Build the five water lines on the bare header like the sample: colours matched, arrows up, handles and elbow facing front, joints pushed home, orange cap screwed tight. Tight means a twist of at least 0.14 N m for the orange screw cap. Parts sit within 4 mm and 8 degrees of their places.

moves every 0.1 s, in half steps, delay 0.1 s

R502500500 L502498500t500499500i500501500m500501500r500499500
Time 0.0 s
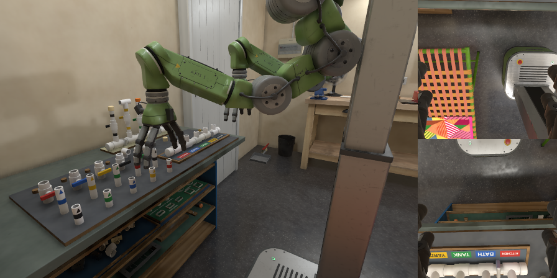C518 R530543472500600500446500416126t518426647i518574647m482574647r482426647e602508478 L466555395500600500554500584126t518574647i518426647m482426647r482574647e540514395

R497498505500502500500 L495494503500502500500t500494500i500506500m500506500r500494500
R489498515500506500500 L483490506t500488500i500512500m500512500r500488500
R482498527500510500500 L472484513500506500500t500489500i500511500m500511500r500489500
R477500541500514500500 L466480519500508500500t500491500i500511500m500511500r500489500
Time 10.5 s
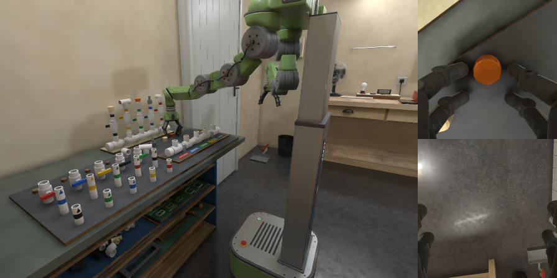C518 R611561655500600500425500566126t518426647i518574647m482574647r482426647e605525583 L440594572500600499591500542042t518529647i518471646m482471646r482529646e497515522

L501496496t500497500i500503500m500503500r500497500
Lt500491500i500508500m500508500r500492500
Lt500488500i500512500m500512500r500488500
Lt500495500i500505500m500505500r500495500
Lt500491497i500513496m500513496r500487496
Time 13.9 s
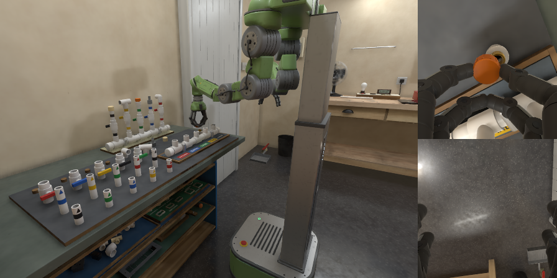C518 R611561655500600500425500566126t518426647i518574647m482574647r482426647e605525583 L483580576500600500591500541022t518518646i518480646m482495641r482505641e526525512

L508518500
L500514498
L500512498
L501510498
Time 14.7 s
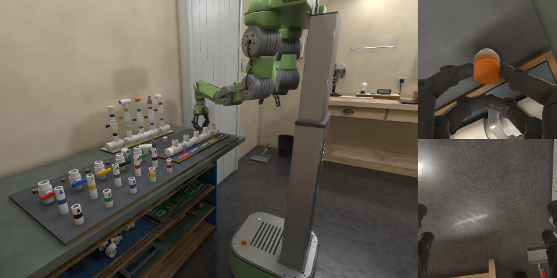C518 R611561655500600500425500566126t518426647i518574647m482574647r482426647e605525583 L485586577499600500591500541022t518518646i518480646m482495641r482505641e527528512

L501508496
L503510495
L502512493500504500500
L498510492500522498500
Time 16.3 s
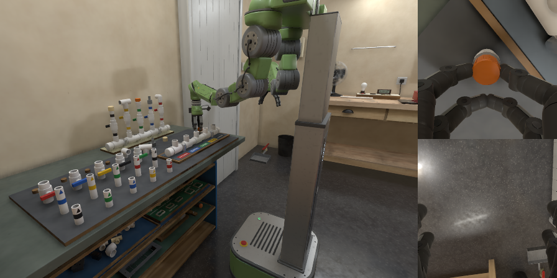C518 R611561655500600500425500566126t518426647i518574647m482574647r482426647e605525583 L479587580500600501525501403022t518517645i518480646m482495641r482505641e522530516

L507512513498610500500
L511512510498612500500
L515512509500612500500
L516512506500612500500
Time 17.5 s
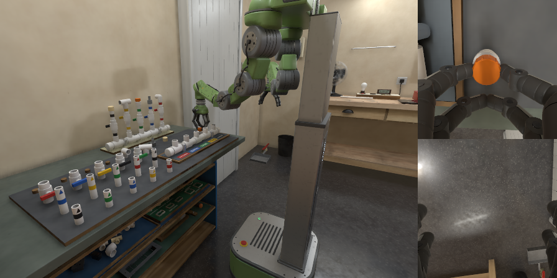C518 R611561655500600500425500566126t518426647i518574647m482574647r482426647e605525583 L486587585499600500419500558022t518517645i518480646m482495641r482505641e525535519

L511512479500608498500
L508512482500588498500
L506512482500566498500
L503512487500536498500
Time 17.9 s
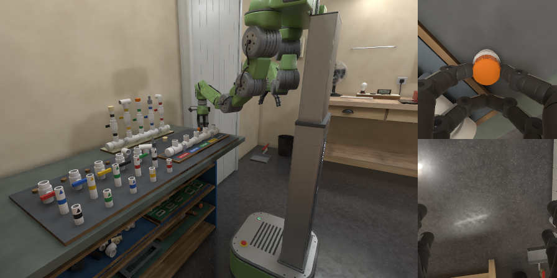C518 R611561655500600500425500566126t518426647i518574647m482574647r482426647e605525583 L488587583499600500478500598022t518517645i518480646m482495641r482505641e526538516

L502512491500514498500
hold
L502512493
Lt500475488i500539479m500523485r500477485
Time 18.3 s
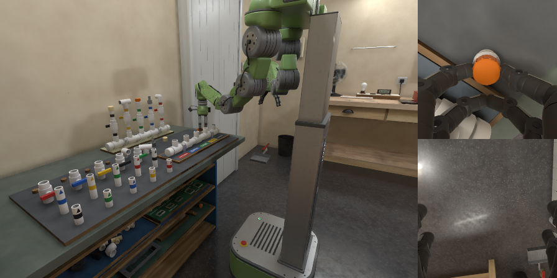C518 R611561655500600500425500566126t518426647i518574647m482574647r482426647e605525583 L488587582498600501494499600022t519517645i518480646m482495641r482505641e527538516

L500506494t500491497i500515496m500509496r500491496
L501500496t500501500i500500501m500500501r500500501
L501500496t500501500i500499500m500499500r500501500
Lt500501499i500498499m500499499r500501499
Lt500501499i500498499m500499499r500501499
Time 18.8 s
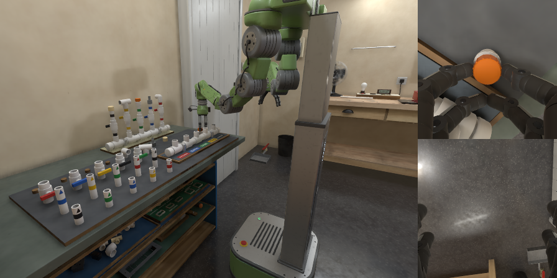C518 R611561655500600500425500566126t518426647i518574647m482574647r482426647e605525583 L488587582499600500494500600027t519521646i518478646m482493642r482507642e527538516

Lt500505500i500495500m500492501r500508501
Lt500510501i500492501m500484504r500516504
L500498498500496500500t500508501i500494501m500483504r500517504
L499498502500478500500t500503501i500498501m500487503r500513503
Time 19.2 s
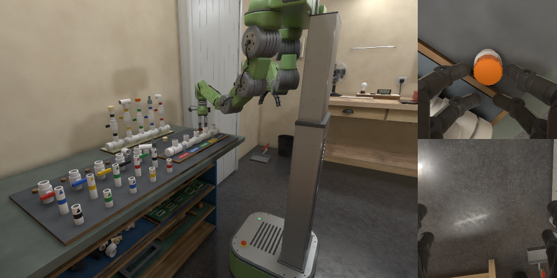C518 R611561655500600500425500566126t518426647i518574647m482574647r482426647e605525583 L488587581499600500494500600040t519528646i518472646m482482644r482518644e527538516

L498498507500454500500m500492501r500508501
L496498509500424500500m500496501r500504501
L494498510500402500500
L490496511500390500500r500501501
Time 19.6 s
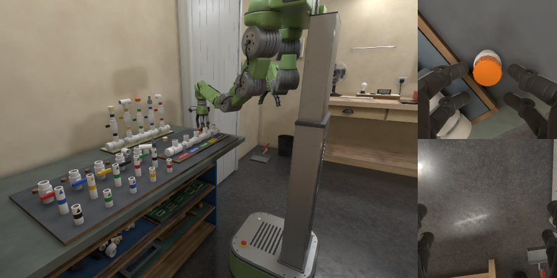C518 R611561655500600500425500566126t518426647i518574647m482574647r482426647e605525583 L487587583500600499455500589042t519529647i518471647m482472646r482528646e526537517

L488498509500388500500m500499500r500501500
L487498505500388502500
L484498502500388502500
L484498500500388500500
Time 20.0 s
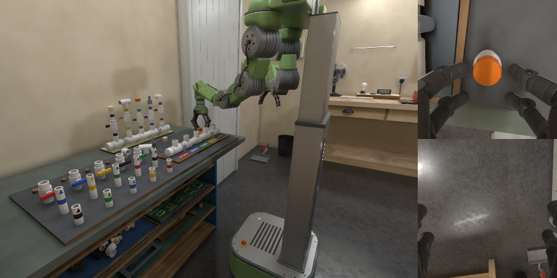C518 R611561655500600500425500566126t518426647i518574647m482574647r482426647e605525583 L484587585500600499405500530042t519529647i518471647m482471646r482529646e524533519

L483496498500388500500
L485498491500388500500
L487498489500388502500e495494495
L488498485500386502500e496500493
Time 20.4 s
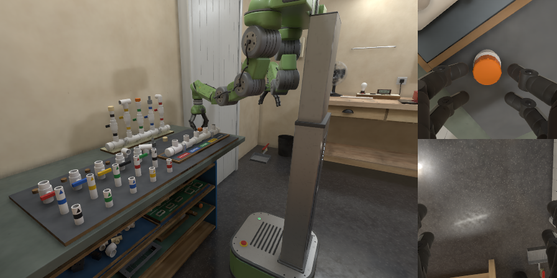C518 R611561655500600500425500566126t518426647i518574647m482574647r482426647e605525583 L481587585501600499412500452042t519529647i518471647m482471646r482529646e522529520

L490498484500388500500
L493498481500388500500
L495498481500388500500
L499498480500386500500
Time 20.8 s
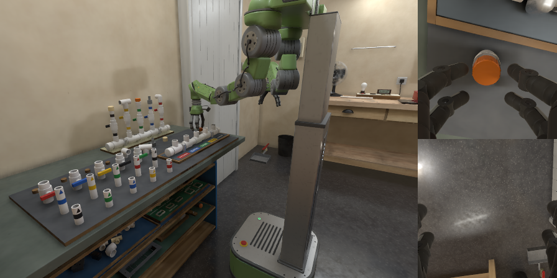C518 R611561655500600500425500566126t518426647i518574647m482574647r482426647e605524583 L479586582500600500474500403042t519529647i518471647m482471646r482529646e521528518

L503500481500388500500
L508500482500388500500
L510498483500388500500
L513498484500388500500
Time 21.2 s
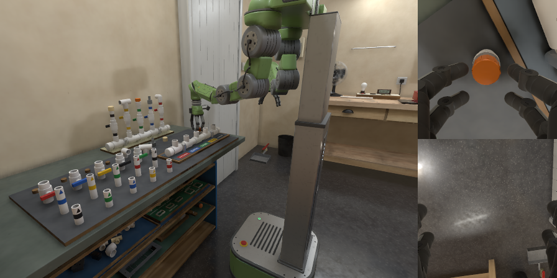C518 R611561655500600500425500566126t518426647i518574647m482574647r482426647e605525583 L480586579501600500552500414042t519529647i518471647m482471646r482529646e523527515

L514498488500388500500e512498489
L516498490500388500500
L517498494500388500500
L518498497500388500500
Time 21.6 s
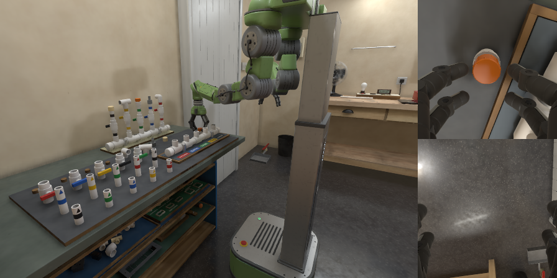C518 R611561655500600500425500566126t518426647i518574647m482574647r482426647e605525583 L483586577500600501598500478042t519529647i518471647m482471646r482529646e525526512

L516498500500392500500
L515498502500410500500
L511500501500434500500
L506500500500464500500
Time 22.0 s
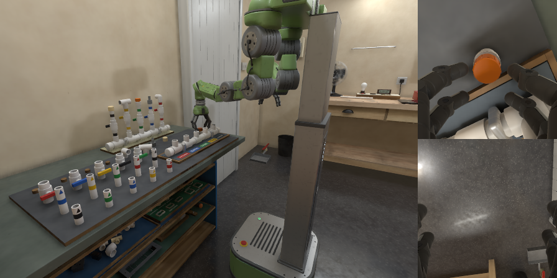C518 R611561655500600500425500566126t518426647i518574647m482574647r482426647e605525583 L486586577500600501589500546042t519529647i518471647m482471646r482529646e527523511

hold
hold
hold
L499498496500500500500t500494500i500506500m500505500r500495500
L500496498t500488500i500512500m500511500r500489500
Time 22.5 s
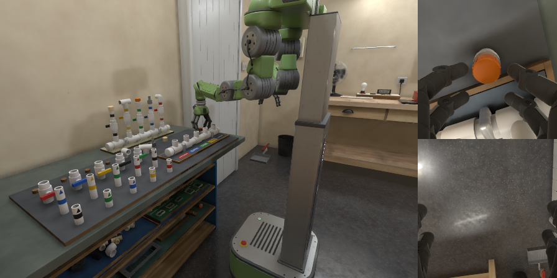C518 R611561655500600500425500566126t518426647i518574647m482574647r482426647e605525583 L486586577500600500583500555042t519529647i518471647m482471646r482529646e527522512

L500498498t500488500i500512500m500512500r500488500
L500500498t500494500i500506500m500506500r500494500
Lt500500499i500501499m500505500r500495500
Lt500491497i500513495m500509497r500491497
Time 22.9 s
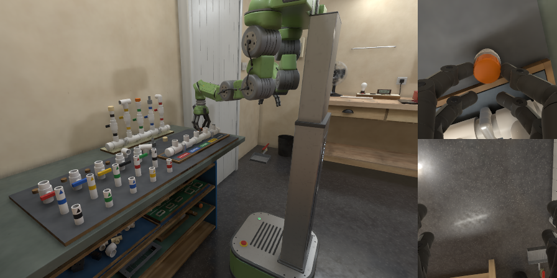C518 R611561655500600500425500566126t518426647i518574647m482574647r482426647e605525583 L486586578500600500583500555025t519520648i518479648m482482646r482518646e527522512

Lt500478491i500530486m500525488r500475488
Lt500468484i500543476m500535478r500465478
Li500543475m500527483r500473483
Lt500472486i500540478m500521487r500479487
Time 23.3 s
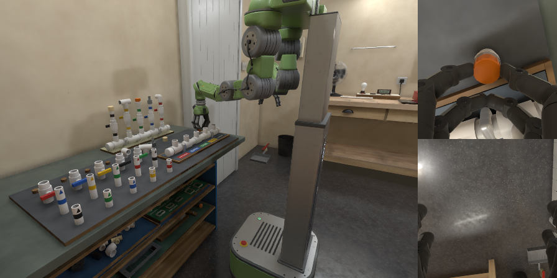C518 R611561655500600500425500566126t518426647i518574647m482574647r482426647e605525583 L486586577500600500583500555022t519518647i518480647m482495641r482505641e527522512

Lt500474487i500538480m500519489r500481489
Lt500475489i500536482m500517491r500483491
L501502496t500476489i500535483
L501506496t500477489m500516491r500484491
L501510496i500534484m500515492r500485492
L502512493t500478490i500533484
L502512493498500499500
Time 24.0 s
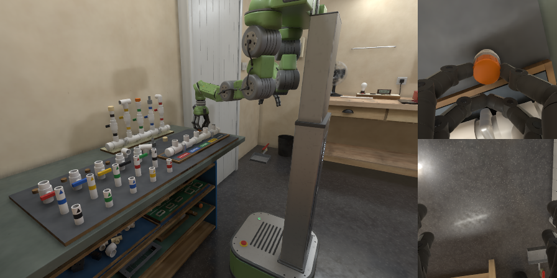C518 R611561655500600500425500566126t518426647i518574647m482574647r482426647e605525583 L486587578499600501583500555022t519518646i518480647m482495641r482505641e527522512

hold
Lt500477490i500534484
hold
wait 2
L500512494498504499500
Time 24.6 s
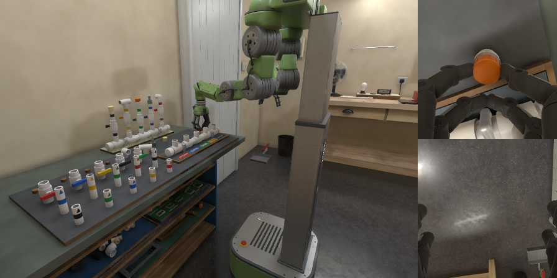C518 R611561655500600500425500566126t518426647i518574647m482574647r482426647e605525583 L486587577499600501583500555022t519518646i518480647m482495641r482505641e527522512

L498512492498522499500
L496512491498546499500
Re500498500 L491512490498576499500e494520501
L487512491498600499500
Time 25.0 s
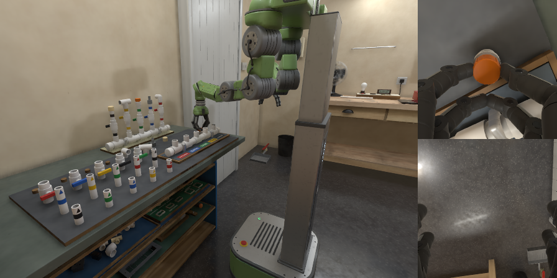C518 R611561655500600500425500566126t518426647i518574647m482574647r482426647e605525583 L485587577499600501593500536022t519518646i518480647m482495641r482505641e527523511

L484512494498612499500
L484512496498614499500
L485512500498614499500
L486514503498614500500
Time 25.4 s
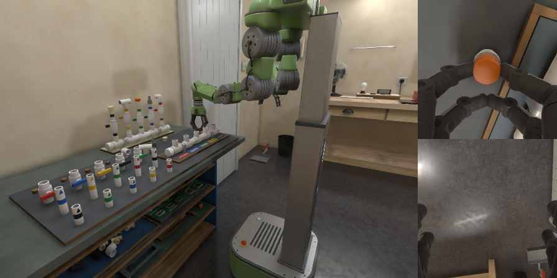C518 R611561655500600500425500566126t518426647i518574647m482574647r482426647e605524583 L481587577500600501592501460022t519518646i518480647m482495641r482505641e525526512

L489514507498614500500
L492512508498614500500
L495514512498616500500
L499514513498614500500
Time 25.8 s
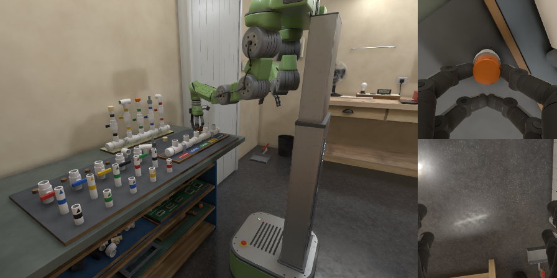C518 R611561655500600500425500566126t518426647i518574647m482574647r482426647e605524583 L479587579500600501535501406022t519518646i518480647m482495641r482505641e523527515

L503512512498614500500
L505514511498614500500
L509514510499614502500
L513512509500614502500
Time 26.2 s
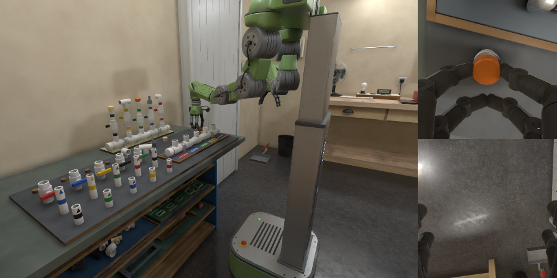C518 R611561655500600500425500566126t518426647i518574647m482574647r482426647e605524583 L479587583501600500456500410022t519518646i518480646m482495641r482505641e521527518

L516514506500614500500
L517514504500614500500
L519514501500614500500
L520514497500614500500
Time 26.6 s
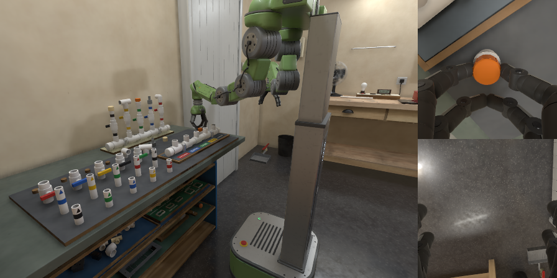C518 R611561655500600500425500566126t518426647i518574647m482574647r482426647e605524583 L481587585500600500405500469022t519518646i518480646m482495641r482505641e522529520

L521514493500614500500
L520514491500616500500
L519514487500616500500
L516514483500614498500
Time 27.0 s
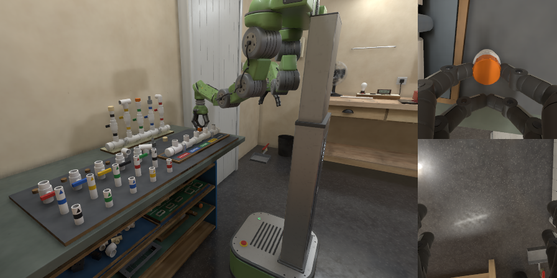C518 R611561655500600500425500566126t518426647i518574647m482574647r482426647e605524583 L485587585499600500412500548022t519518646i518480646m482495641r482505641e524532519

L513514480500614498500
L511514479500610498500
L509514479500592498500
L506514482500568498500
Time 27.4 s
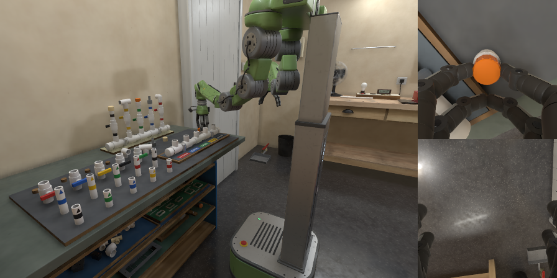C518 R611561655500600500425500566126t518426647i518574647m482574647r482426647e605524583 L487587583499600500471500596022t519518646i518480646m482495641r482505641e526535517

L503514487500538498500
L502514491
hold
hold
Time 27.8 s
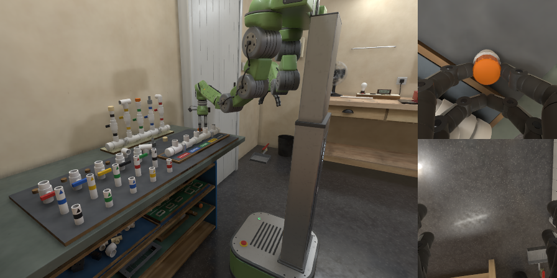C518 R611561655500600500425500566126t518426647i518574647m482574647r482426647e605524583 L488587582498600500494500600022t519518646i518480646m482495641r482505641e527537516

L501506496t500488495i500518494m500508496r500492496
L501500496t500501500i500501500m500501500r500499500
L499500496i500499500m500499500r500501500
Lt500501500i500499500m500499500r500501500
Lt500501500i500499500m500498500r500502500
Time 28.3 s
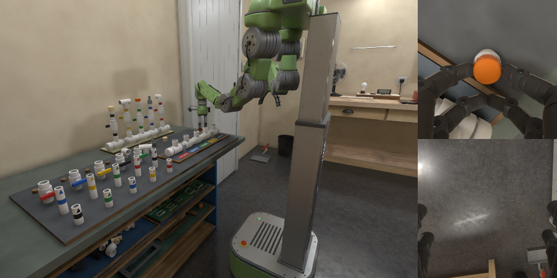C518 R611561655500600500425500566126t518426647i518574647m482574647r482426647e605524583 L487587582499600500494500600026t519520647i518478647m482493642r482507642e526537516

Lt500502500i500498500m500498500r500502500
Lt500508499i500492499m500486502r500514502
L501498498500496500500t500510500i500492500m500483504r500517504
L500498502500478500500t500505500i500496500m500484503r500516503
